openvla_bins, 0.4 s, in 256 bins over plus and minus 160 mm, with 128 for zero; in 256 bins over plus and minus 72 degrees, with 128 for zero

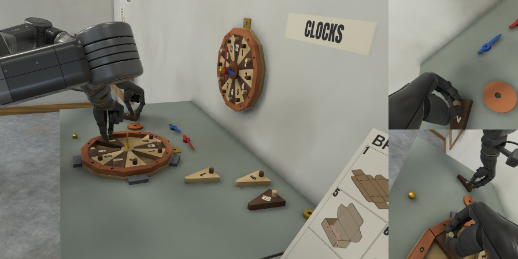R -276 13 983, -2 94 35, 7 -35 93, 6, tips 14 34 124, 24 53 126, 7 56 126, -10 42 58, -22 41 52. L -233 -70 1218, -6 92 39, -89 13 -44, 4, tips 15 -38 124, 24 -58 126, 7 -54 125, -10 -40 62, -21 -40 56. Base. Camera 455, 5 -92 -39

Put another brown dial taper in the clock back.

128 125 127 128 128 128 31 128 125 128 129 133 129 129 132 128 128 129 128 128 128 128 128 125 127 128 128 128 0 128 128 128 128 128 128 128 128 128 128 127 126 128 127 126 128 128 128
